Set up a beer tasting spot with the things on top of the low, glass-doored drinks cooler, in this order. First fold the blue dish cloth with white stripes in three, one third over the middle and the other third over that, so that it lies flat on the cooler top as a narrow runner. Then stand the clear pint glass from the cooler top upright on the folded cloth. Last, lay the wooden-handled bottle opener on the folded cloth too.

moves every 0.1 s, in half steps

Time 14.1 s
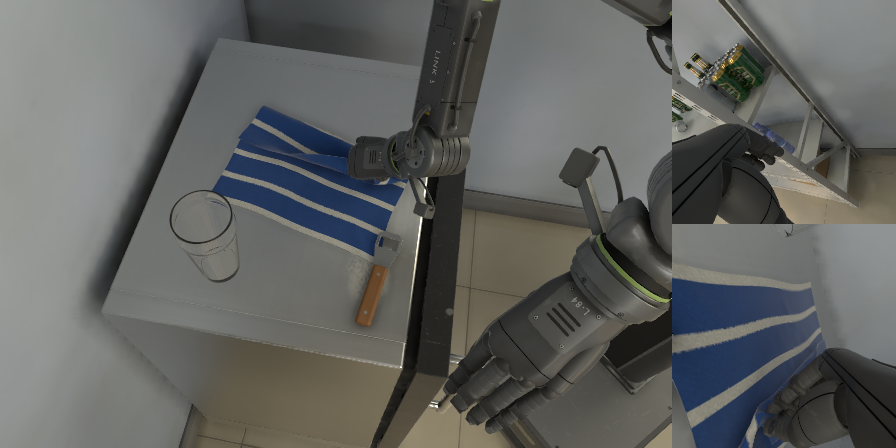C560 R517686382516588546402509515000t513531605i518543605m504543606r490538603l477539592e551584401 L535614283500600500583500555081t513510603i518411604m503410605r489410602l476412586e624566264

hold
hold
hold
hold
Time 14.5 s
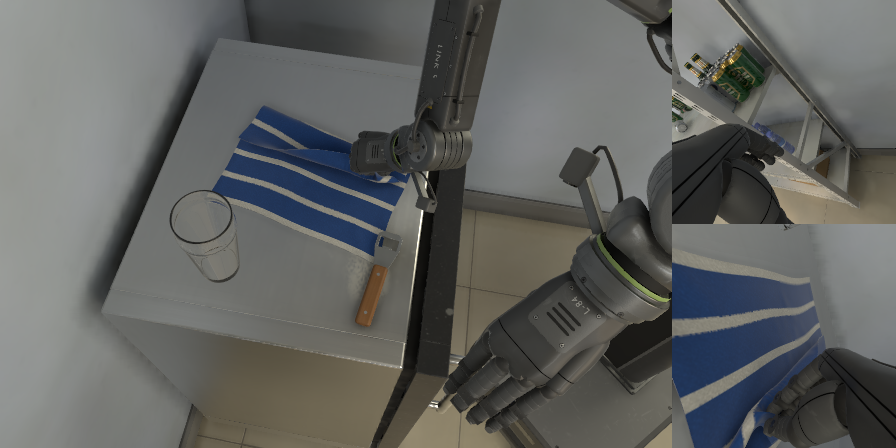C560 R517686384516588546402509515000t513531605i518543605m504543606r490538603l477539592e551584403 L535614283500600500583500555081t513510603i518411604m503410605r489410602l476412586e624566264

hold
R497498492508500495500
R493498483517500493500
R488498473525500488500
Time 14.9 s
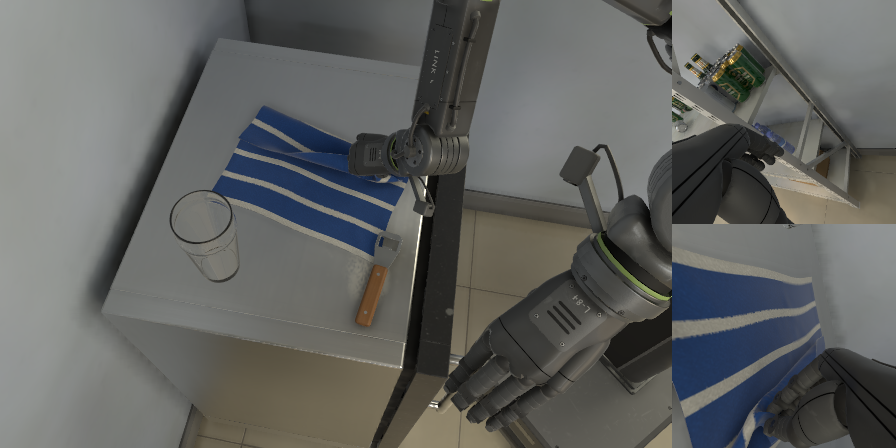C560 R517686383518585550402511516000t513531605i518542605m504543606r490538603l477539592e551584400 L535614283500600500583500555081t513510603i518411604m503410605r489410602l476412586e624566264

R487498465529500486500e474518420
R487498467529500484500e475528434
R490500471527500486500i499494498m500497499e479528443
R494500480519500490500t500505498i500499499m500501499r499505500l499504500e485524461
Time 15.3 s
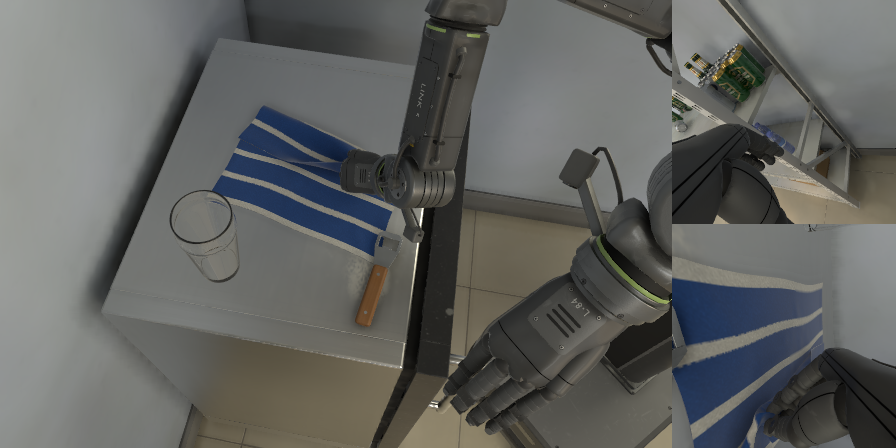C560 R515686379524575562403516518000t513531605i518543606m504543606r489538603l477540592e547587389 L535614283500600500583500555081t513510603i518411604m503410605r489410602l476412586e624566264

Rt500496499i500509501m499509500r499512501l498512501
Rt500490499i500514500m500515500r500518500l499519500
Rt499488500i499516500m500514500r500513500l500517500
Rt500491500i499510499r501508499
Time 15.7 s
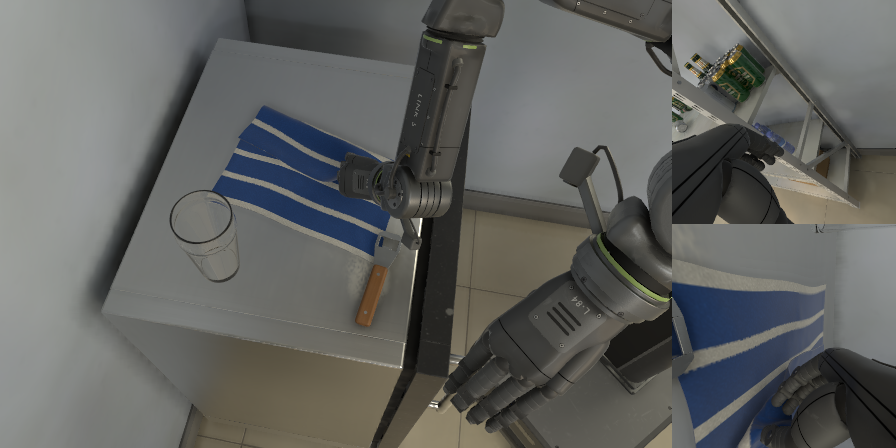C560 R514686378525572565403516519019t513524604i518554606m503556606r489553603l476556592e546589386 L535614283500600500583500555081t513510603i518411604m503410605r489410602l476412586e624566264

Rt500496500m500503500r501506499l501505499
Rt500499500i500501500
Rr500503500
hold
hold
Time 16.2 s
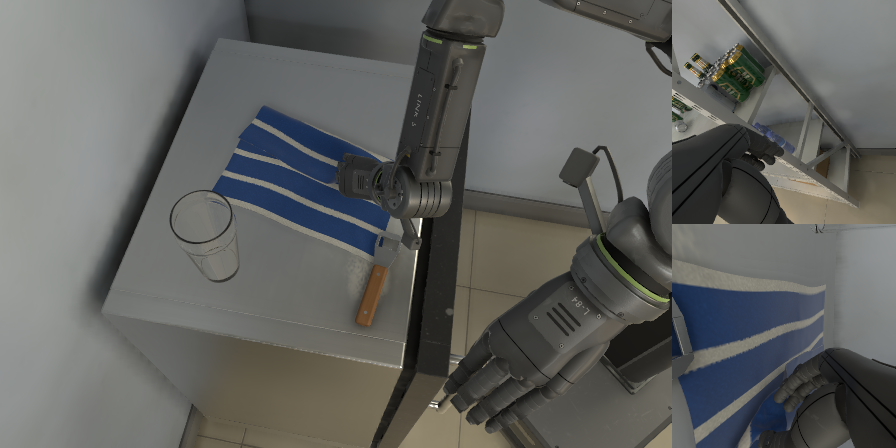C560 R514686378525572565403516519026t513520605i517559605m503559606r490559602l477561592e546589386 L535614283500600500583500555081t513510603i518411604m503410605r489410602l476412586e624566264

R497486492494504502500t500497500i500503500m500503500r500503500l500503500
R493472483489506507500
R488456471481512512500
R485446463477514516500
